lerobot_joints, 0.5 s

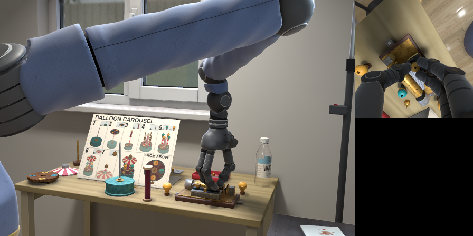R joints 119 46 -130 102 -68 15 -5, 768 -376 69, 0 0 -100, -84 55 0, 9, tips 0 -17 176, 15 15 178, -15 15 178. Torso joints 455. Camera -418 -803 446, 89 43 -14, 43 -90 2
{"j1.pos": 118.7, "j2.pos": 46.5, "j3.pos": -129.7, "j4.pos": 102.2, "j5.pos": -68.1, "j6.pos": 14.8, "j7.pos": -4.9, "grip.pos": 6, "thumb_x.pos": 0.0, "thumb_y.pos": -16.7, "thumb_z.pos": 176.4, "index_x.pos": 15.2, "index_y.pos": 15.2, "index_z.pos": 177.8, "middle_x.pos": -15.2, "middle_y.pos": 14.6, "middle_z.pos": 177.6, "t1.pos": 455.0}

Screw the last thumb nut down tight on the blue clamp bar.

{"j1.pos": 115.3, "j2.pos": 48.3, "j3.pos": -124.3, "j4.pos": 101.7, "j5.pos": -71.8, "j6.pos": 13.6, "j7.pos": 42.8, "grip.pos": 0, "thumb_x.pos": 0.0, "thumb_y.pos": -7.1, "thumb_z.pos": 172.3, "index_x.pos": 15.2, "index_y.pos": 7.9, "index_z.pos": 175.2, "middle_x.pos": -15.2, "middle_y.pos": 8.3, "middle_z.pos": 175.4, "t1.pos": 455.0}
